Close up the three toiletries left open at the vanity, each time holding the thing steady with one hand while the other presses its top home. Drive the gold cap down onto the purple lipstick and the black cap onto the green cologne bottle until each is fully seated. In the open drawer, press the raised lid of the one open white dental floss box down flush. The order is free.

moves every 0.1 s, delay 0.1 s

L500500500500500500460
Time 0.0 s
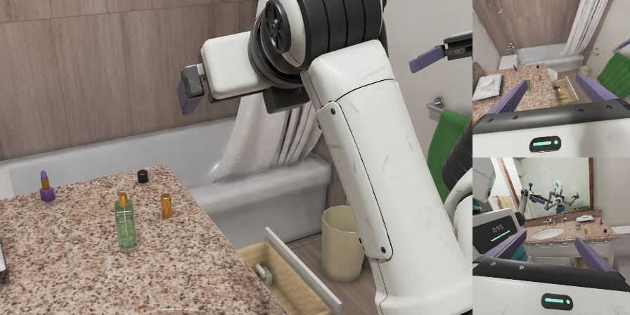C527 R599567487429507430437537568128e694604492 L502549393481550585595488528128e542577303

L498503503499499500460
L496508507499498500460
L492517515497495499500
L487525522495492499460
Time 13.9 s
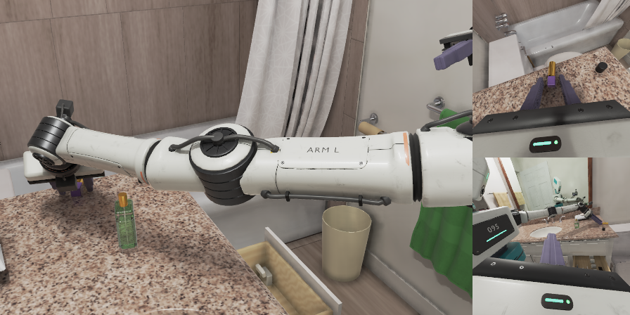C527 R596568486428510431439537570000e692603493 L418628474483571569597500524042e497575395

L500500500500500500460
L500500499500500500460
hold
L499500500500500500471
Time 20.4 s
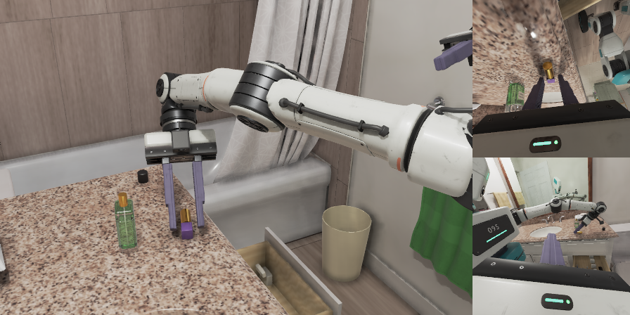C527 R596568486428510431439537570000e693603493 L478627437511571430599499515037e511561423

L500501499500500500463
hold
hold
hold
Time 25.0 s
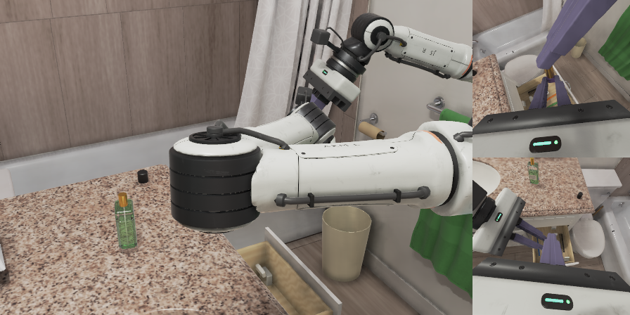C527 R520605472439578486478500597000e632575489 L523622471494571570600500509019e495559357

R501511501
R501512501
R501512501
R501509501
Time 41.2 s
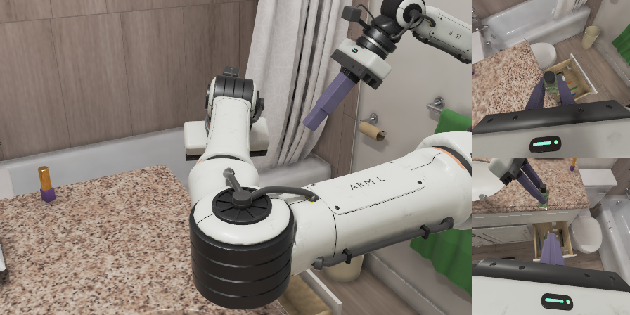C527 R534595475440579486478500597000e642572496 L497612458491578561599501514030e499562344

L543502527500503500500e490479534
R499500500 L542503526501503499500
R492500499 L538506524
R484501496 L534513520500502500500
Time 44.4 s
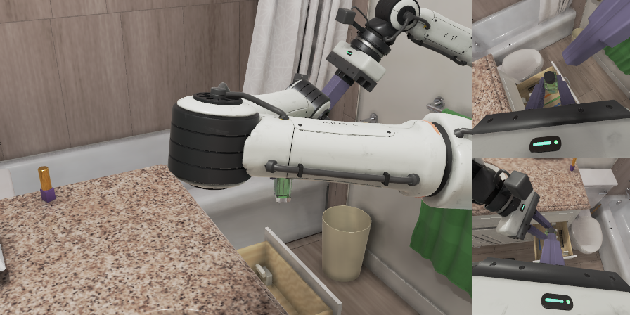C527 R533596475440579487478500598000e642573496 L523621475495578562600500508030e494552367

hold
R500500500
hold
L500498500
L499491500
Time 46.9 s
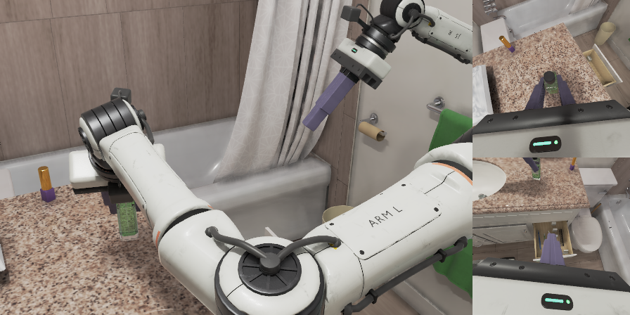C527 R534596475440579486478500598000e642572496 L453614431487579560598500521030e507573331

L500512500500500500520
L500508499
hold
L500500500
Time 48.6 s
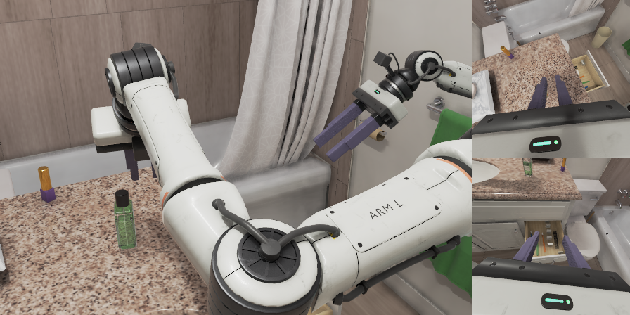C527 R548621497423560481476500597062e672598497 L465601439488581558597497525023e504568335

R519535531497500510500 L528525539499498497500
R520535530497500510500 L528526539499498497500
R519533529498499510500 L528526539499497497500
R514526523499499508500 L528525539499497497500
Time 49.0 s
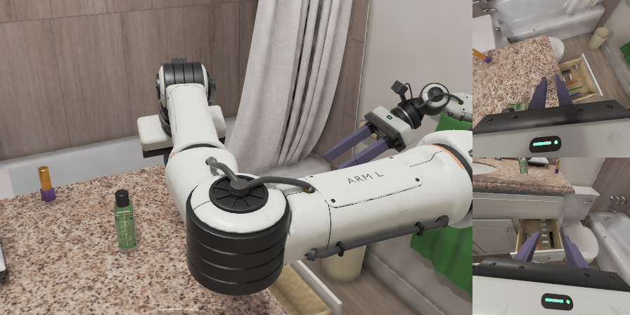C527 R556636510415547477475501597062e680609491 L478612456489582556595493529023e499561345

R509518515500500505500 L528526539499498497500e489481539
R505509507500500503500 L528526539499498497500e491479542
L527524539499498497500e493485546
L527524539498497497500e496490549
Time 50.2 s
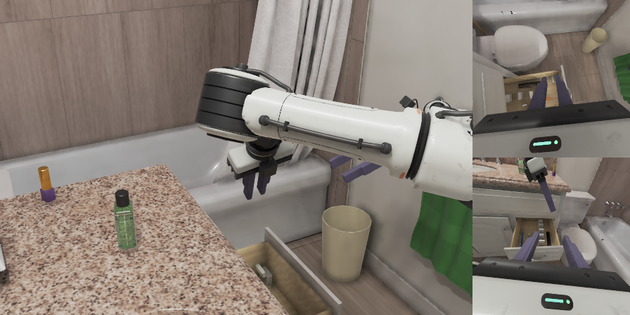C527 R559641515412542477475500597062e680612488 L512653504495588548590483541023e501559406

L511548519500499500500e517525531
L508551514
L505552510
L502554505
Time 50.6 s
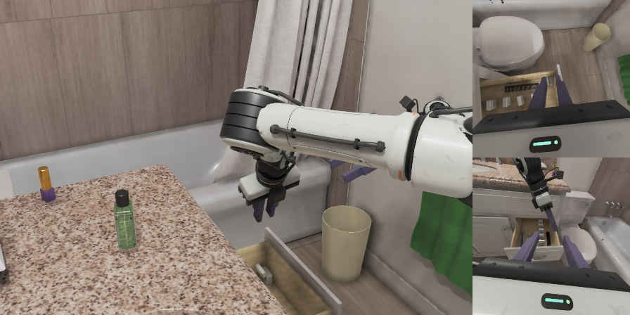C527 R559641515412542477475500597062e680612488 L516675511495588547589482542023e508573418

L499553503
L498553501
L497551500
L497540500
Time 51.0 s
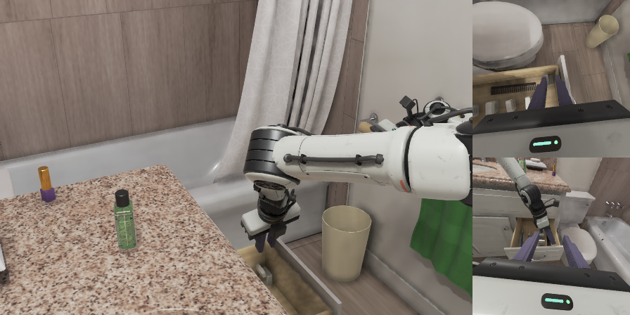C527 R559641515412542477475500597062e680612488 L517698511496588547589482542023e517590423

L496527500
L496513500
hold
hold
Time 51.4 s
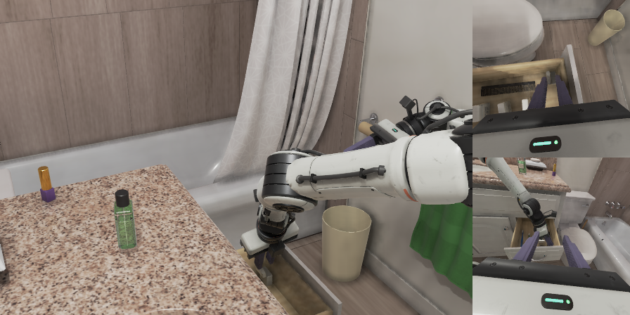C527 R559641515412542477475500597062e680612488 L517706511495588548589482542023e521596423

L499500500
hold
hold
L496504501504499502500
L494507503508498504500
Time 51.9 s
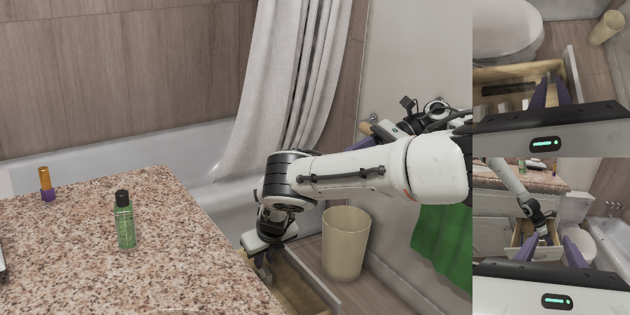C527 R559641515412542477474500597062e680612488 L516706512494587548589483542023e522596423

L496511503509498504500
L497512505507498503500
L498514504
L499513505
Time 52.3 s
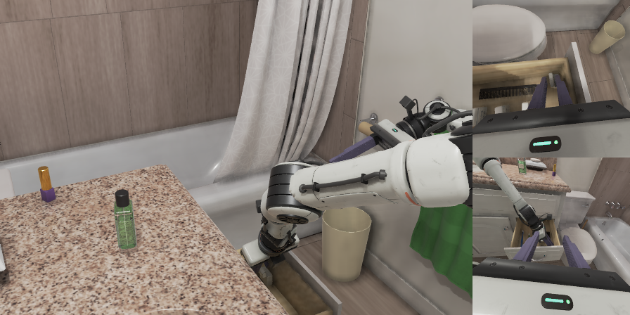C527 R559641515412542477475500597062e680612488 L514711513488581557589483542023e525603422

L500507504501500500500
L499501502
hold
L500500500500500500477
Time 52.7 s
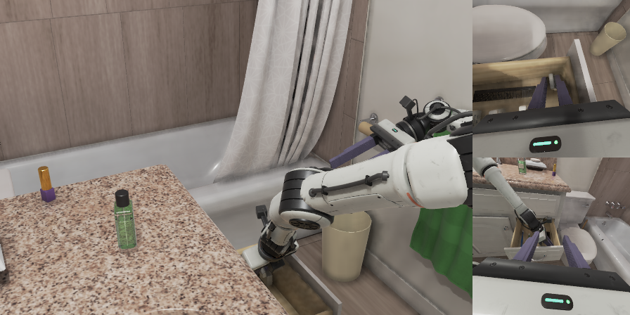C527 R559641514412542477474500597062e680612488 L514713514488581558589482542023e528604424

hold
hold
hold
hold
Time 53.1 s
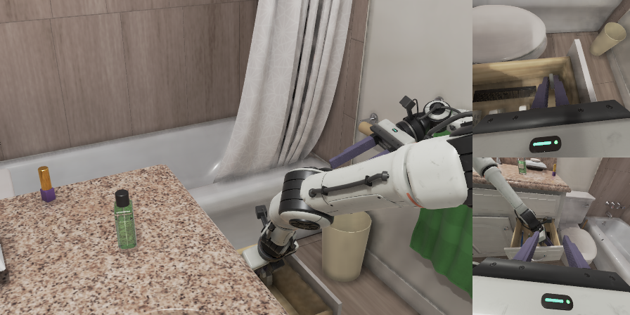C527 R559641515412542477475500597062e680612488 L514713514488581558589482542011e528604424

hold
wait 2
L500493500
L499485499499500501500
L496473497499500503500
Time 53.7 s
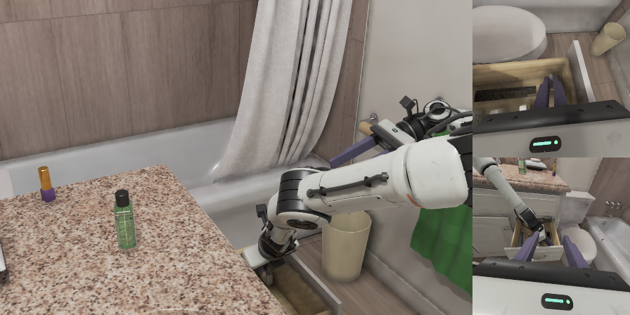C527 R559641515412542477474500597062e680612488 L514710514488581557589483542010e525602422

L495463495498500505500
L492456494497500506500
L492453492496500506500e474466492
L492453491496501507500e478464494
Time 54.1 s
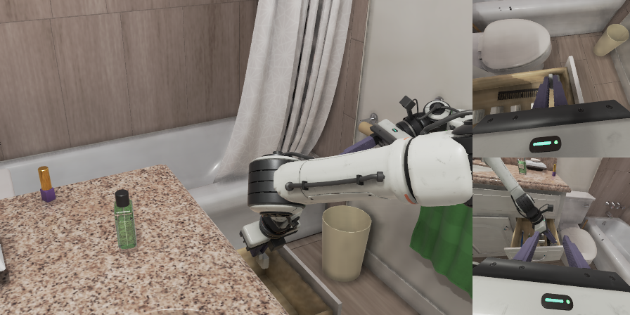C527 R559641515412542477474500597062e680612488 L511692511480582555590493543010e512591416

L493454491496501507500e482466493
L501454493497501503500e485469492
L510455496499503499500e487472492
L520457498501505496500e488476489
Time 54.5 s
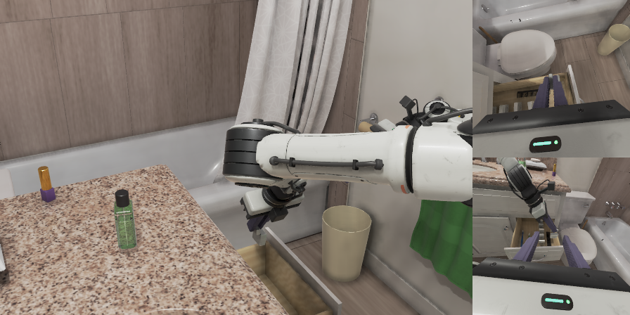C527 R559641515412542477474500597062e680612488 L511671509477582553591499541010e505577412

R499501500 L528460499502506492500e489478487
R493504498 L532461501503506490500e491481488
R485509496 L533461501503506490500e493482490
R475515493 L531462501503506491500e494481491
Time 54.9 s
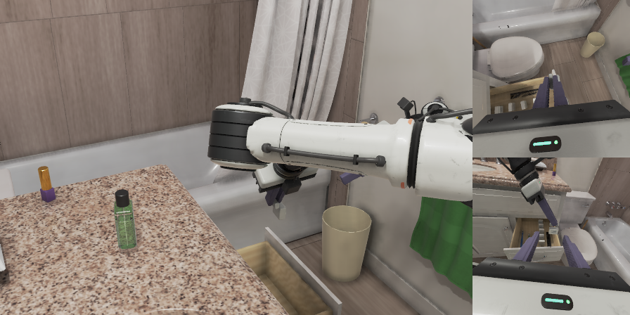C527 R556643514412542477474500597062e677612488 L525653509492581558594486532010e501568407

R469518492 L529464501503506491500
R472514492 L523472501502505493500
R478507494 L515480501501503495500
R482504496 L508491500
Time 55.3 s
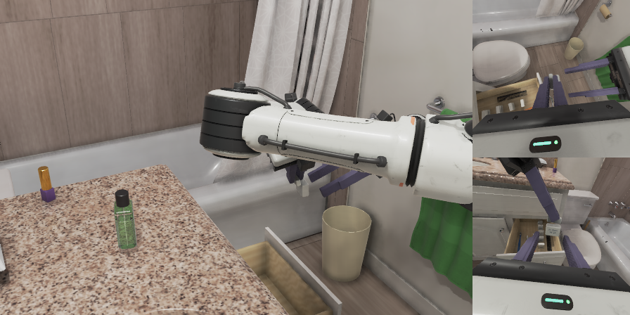C527 R544649510412542476474500597062e666614486 L535640509505579561593475525010e499563404

R484502497 L503498500500501499500
R491501498
hold
hold
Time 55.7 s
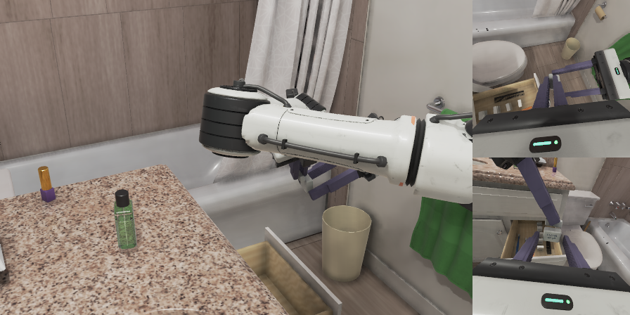C527 R539649509412542477474500597062e662613485 L535639509506579561593474524010e499563404

R500500500500500499460
R500500500500500499460
R500500500500500500460
hold
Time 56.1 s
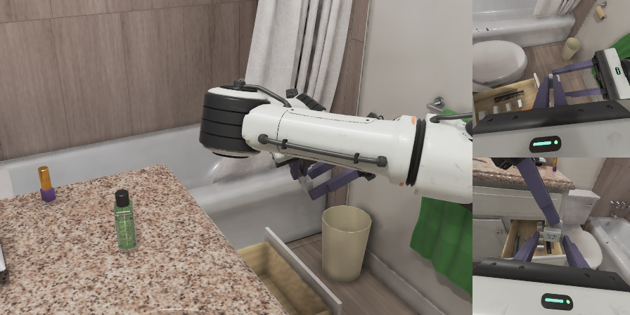C527 R539649509413543477474500597054e662613486 L535640509506579561593474524010e499563404

R500500500500500500460
R500500500500500500490
R500500500500500500490
R500500500500500500490
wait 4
L500500500500500500524
hold
hold
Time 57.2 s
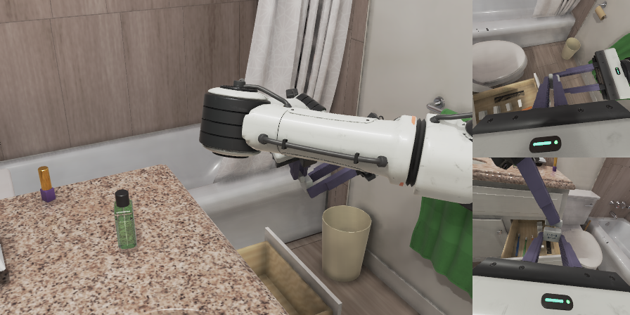C527 R539649509413543477474500597041e662613486 L535640509506579561593474524010e499563404

hold
hold
hold
L501498501500500501500
L503495502499500502500
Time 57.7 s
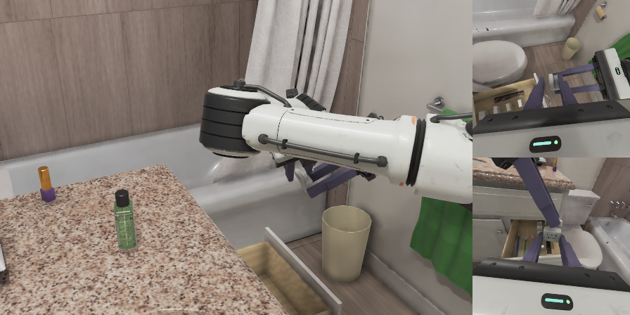C527 R539649509413543477474500597041e662613486 L535640509506579561594474524034e500563404

L505493503499500503500
L506493503499500503500
L507494503498500504500
L508494502497500505500
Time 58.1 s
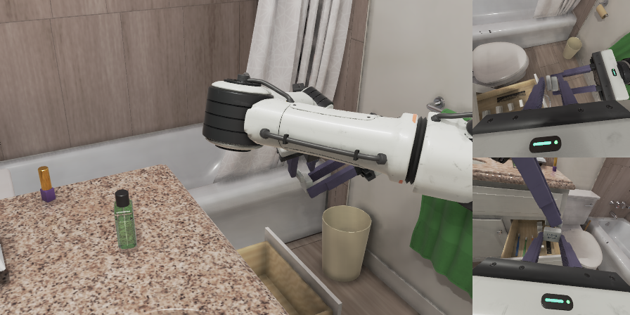C527 R539649509413543477474500597041e662613486 L537637510502580559595479525034e501561408

L509496502497500505500
L509498502498500505500
L509500503498500506500
L509502503497500506500
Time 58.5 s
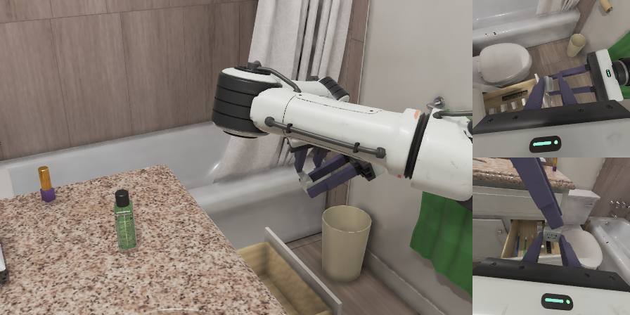C527 R540650509413543477475500597041e662613486 L541635511496583556596488525034e505559414

L507503502498500505500
L504504501499500504500
L503505500499500503500
L501506500
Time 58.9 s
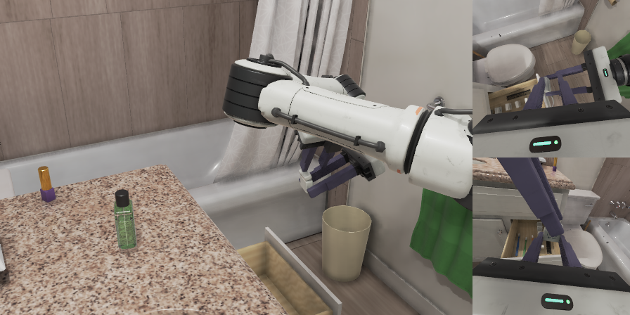C527 R539650509413543477474500597041e662613485 L544637512490584554597496526034e508558419

L500505500
hold
L500500499
L499495499
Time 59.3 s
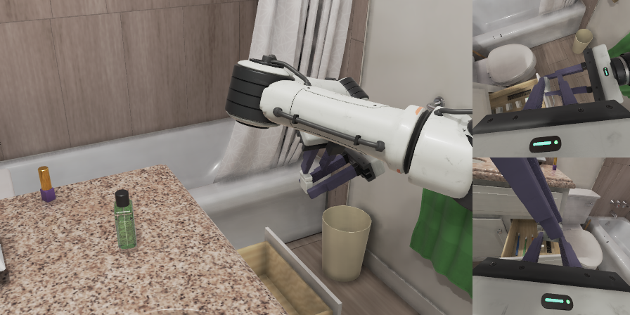C527 R540650509413543477475500597041e662613486 L544637512489584554597496526034e508559419

L497494496
L493497491501500498500
L491500488501500496500e488497482
L491502488501500496500
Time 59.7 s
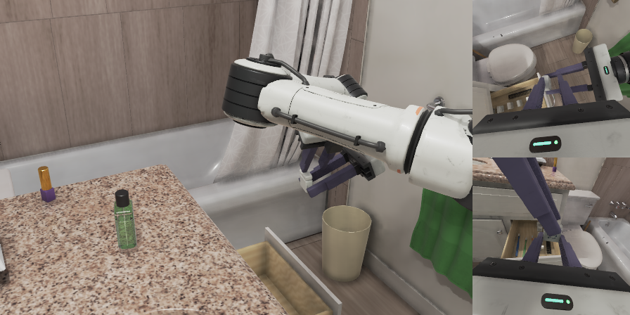C527 R539649509413543477474500597041e662613485 L542636509490584554596494526034e505558414

L494502492
L498502496
L500500499
hold
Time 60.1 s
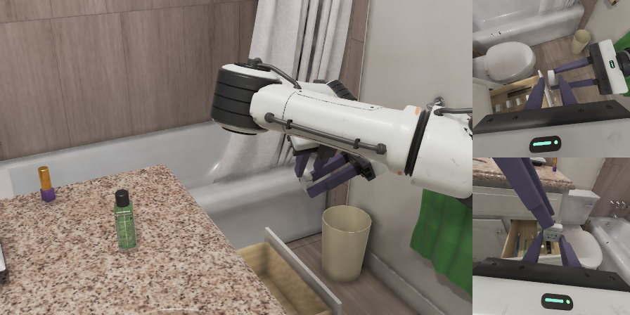C527 R539650509413543477474500597041e662612485 L540637506493583555596492526034e503558411

hold
L499505504
L499511507
R500500500 L499514508
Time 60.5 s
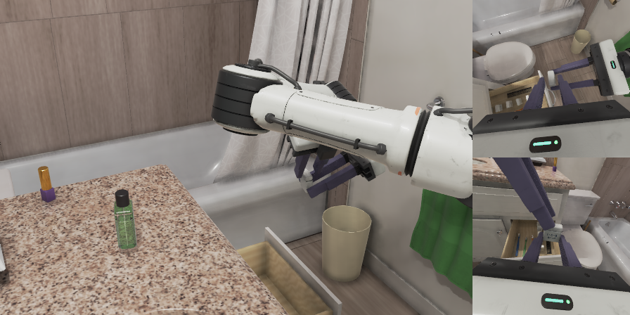C527 R539649509413543477474500597041e662612485 L540639508493584555596492526034e504559413

L499512508
L500507505
hold
hold
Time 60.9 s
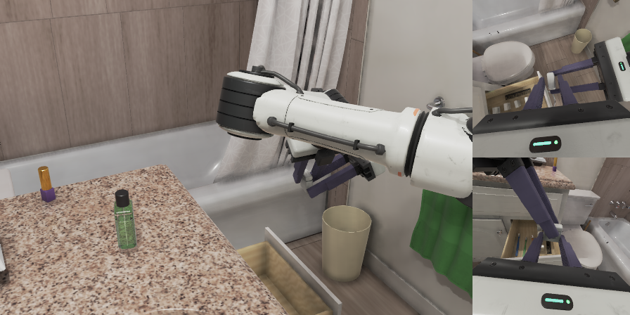C527 R539649509413543477474500597041e662612485 L540642510493583555596492526034e505561415

L500500500500500500466
hold
hold
hold
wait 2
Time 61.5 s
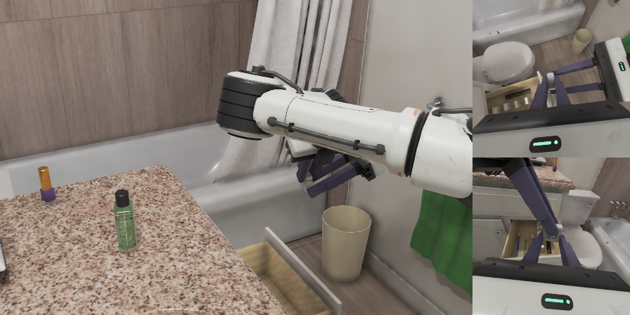C527 R539649509413543477474500597041e662612485 L540642510493583555596492526017e505561415

hold
hold
R500500500500500500521
hold
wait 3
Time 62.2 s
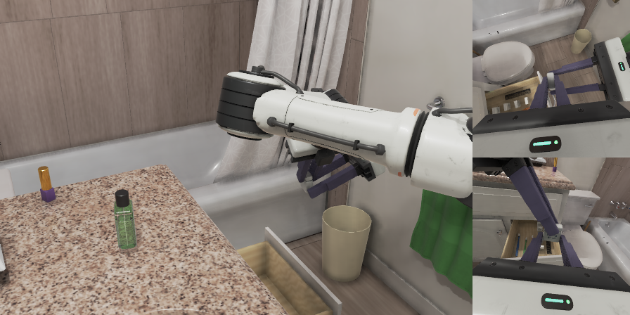C527 R539649509412542477474500597062e662613485 L540642510493583555596492526017e505561414

hold
R505499502
R514497504 L500499500
R526492506 L496503500500501500500
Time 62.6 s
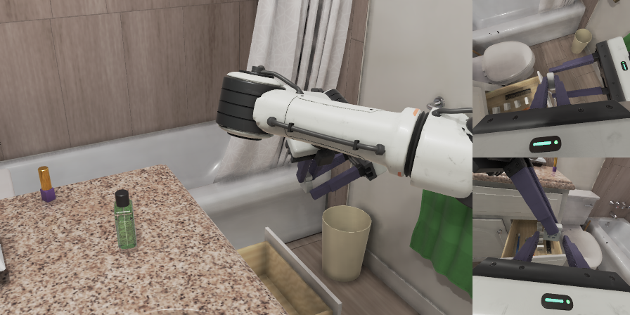C527 R542649510413543477474500597062e665613486 L540642510493583555596492526017e505561415

R536484509 L490511500500502501500
R536481510 L482523500500504501500
R527485508 L474533501500505502500
R516491504 L468540501500506503500e498516495
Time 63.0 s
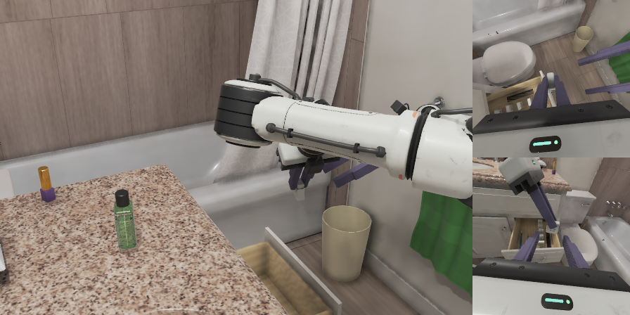C527 R556642514412543477475500597062e678612488 L532651510494584555598494521017e504566412

R506496502 L467542500500507503500e500516498
L467542500499507503500e502516501
R500500500 L468543500499506504500e505519505
L475546501500505503500e508523507
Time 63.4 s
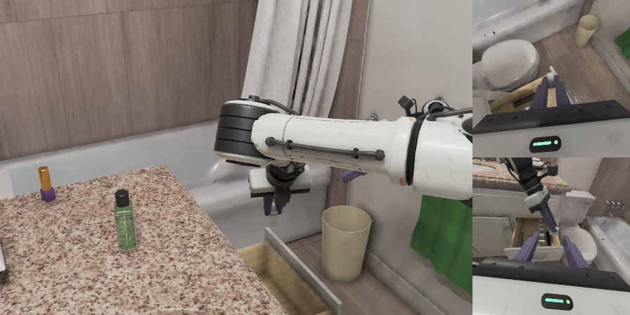C527 R558641514413543477474500597062e680611489 L518670510495584554599499510017e505573413

L485549501e512528509
L492552500500501501500e516532511
L497553500e521535512
L500553501e525540510
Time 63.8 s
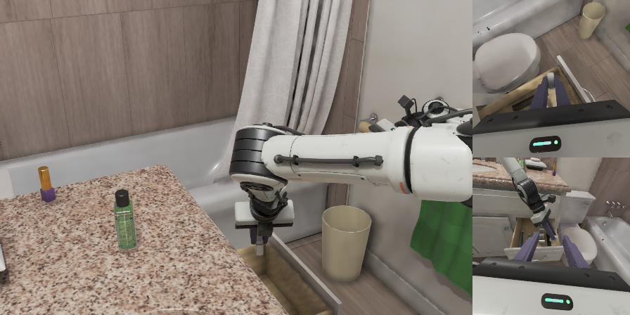C527 R558641514413543477474500597062e680611489 L513693510496584554600500507017e512587418

L501552501e529543507
L501544500e529540504
L500531500e526532502
L500521501e522524501
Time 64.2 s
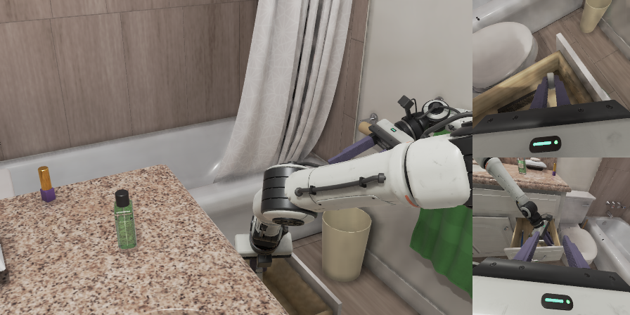C527 R558641514413543477474500597062e680611489 L513711510496584554600500508017e523603420

L500516501
L500511500500500500511
hold
hold
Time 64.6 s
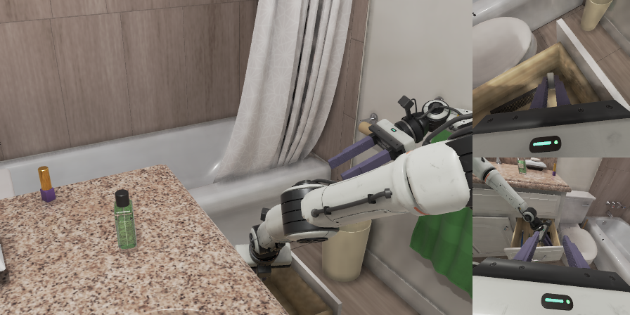C527 R558641514413542477474500597062e680611489 L513716510496584554600500508017e529609420

hold
hold
hold
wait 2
L500491501
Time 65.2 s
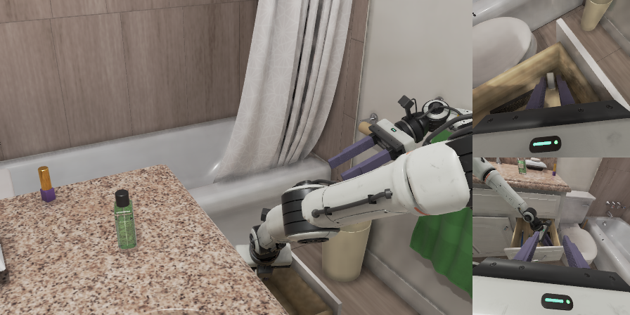C527 R558641514413542477474500597062e680611489 L513716510496584554600500508028e529609420

L500481501
L499474500
L500468498e472468496
L499460499
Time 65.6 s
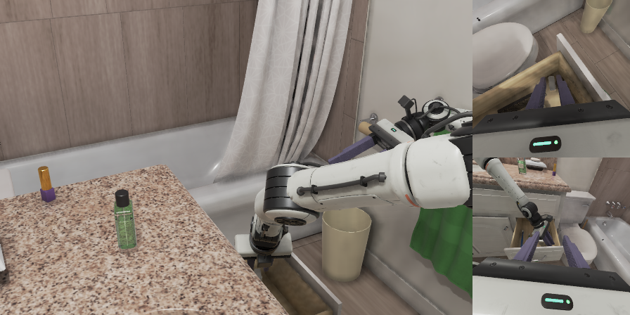C527 R558641514412542477474500597062e680611489 L513705511496584554600501507028e518597420

L498454500
L498452501
L499454501
L499464501
